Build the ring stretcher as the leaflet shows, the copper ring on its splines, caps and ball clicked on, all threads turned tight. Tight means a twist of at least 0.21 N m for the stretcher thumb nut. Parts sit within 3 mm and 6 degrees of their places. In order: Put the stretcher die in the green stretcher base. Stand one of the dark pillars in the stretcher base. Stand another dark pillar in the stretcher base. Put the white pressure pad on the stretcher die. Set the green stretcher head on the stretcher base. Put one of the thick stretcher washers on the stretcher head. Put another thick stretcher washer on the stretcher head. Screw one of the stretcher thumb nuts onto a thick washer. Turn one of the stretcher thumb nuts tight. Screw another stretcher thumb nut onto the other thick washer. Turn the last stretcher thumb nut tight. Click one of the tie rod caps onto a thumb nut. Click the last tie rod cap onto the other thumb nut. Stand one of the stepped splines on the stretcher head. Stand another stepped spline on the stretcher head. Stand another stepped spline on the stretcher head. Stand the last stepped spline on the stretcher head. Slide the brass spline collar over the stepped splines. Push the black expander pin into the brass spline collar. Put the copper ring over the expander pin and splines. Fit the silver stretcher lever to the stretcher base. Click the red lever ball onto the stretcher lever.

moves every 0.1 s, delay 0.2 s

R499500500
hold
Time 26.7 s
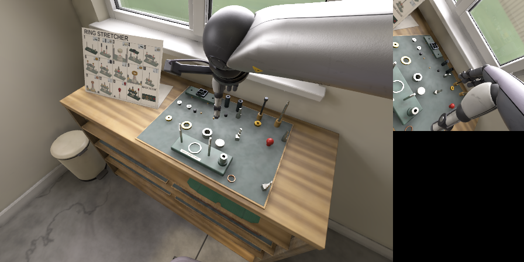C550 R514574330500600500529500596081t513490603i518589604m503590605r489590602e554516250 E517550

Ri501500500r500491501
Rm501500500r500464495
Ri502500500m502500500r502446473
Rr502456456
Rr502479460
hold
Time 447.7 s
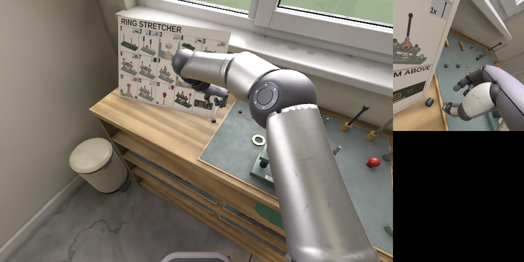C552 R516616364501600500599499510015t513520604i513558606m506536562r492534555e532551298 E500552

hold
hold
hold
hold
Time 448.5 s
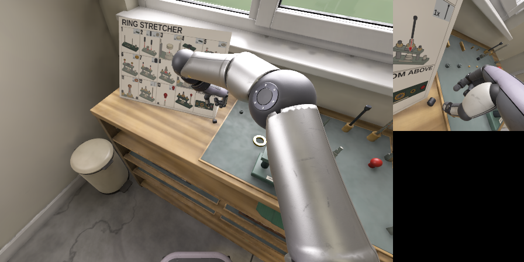C552 R516616364500600500599500511015t513520604i513558606m506536562r492534555e530552299 E500552

E424493
E394491
E379489
E382490
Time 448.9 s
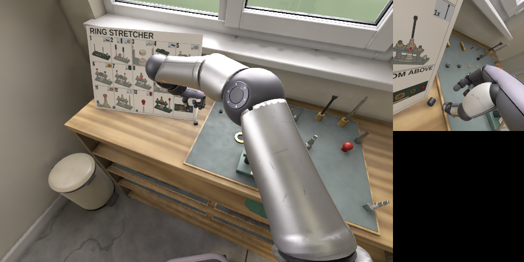C551 R490616365500600500596500529015t513520604i513558606m506536562r492534555e516552303 E489551

E403491
E437495
hold
hold
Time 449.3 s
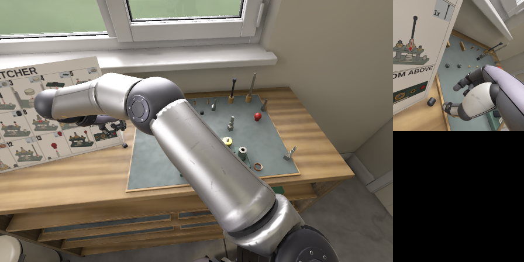C548 R429617346500600500572500570015t513520604i513558606m506536562r492534555e481553303 E462548

hold
hold
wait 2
R501507499
R502515499500499500500
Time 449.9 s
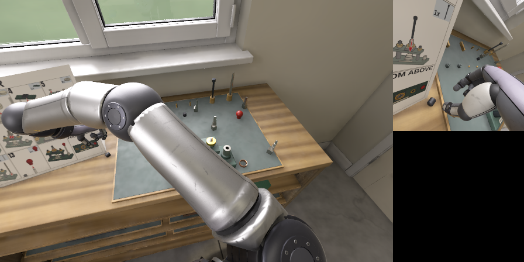C548 R421617340500600500567500575015t513520604i513558606m506536562r492534555e476553301 E458548

R503524499
R503527499500498500500
R502527500
R502523500
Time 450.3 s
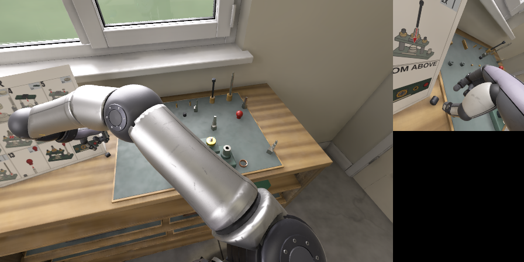C548 R422622340500600500566500575015t513520604i513558606m506536562r492534555e475554302 E458548

R501516499
hold
hold
hold
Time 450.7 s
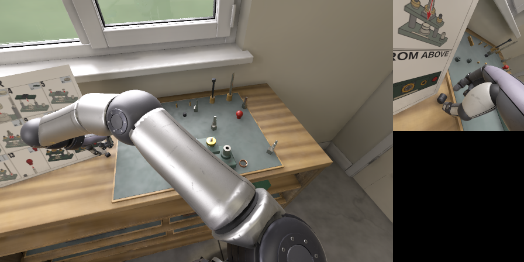C548 R422629340500600500565500576015t513520604i513558606m506536562r492534555e475557303 E458548

hold
R500505500
R500511500
R500516500
R500516499
